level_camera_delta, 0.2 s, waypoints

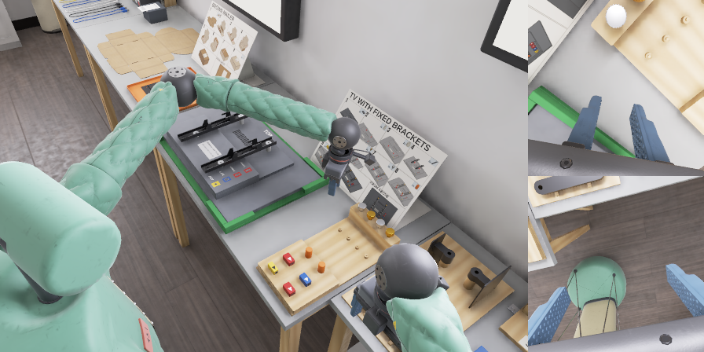R 212 730 334, 0 100 0, 54 0 -84, 110. L 216 888 873, -1 100 0, -45 0 -89, 34. Camera 1019, 0 69 72, 100 0 0

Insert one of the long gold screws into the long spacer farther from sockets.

R500500500500500500500 L548499476500492499500
